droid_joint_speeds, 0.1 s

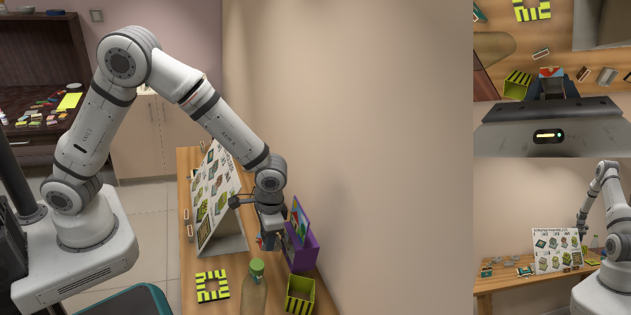R joints 39 27 109 2 42 -19, 459 -318 125, 5 -1 -100, 36 93 1, 41. Torso joints 440. Base. Camera 90 -715 734, 46 70 -55, 84 -54 3

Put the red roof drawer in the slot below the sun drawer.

[-0.04, 0.04, -0.07, -0.07, 0.05, 0.10, 0.64, 0.000, 0.000, 0.000, 0.00]
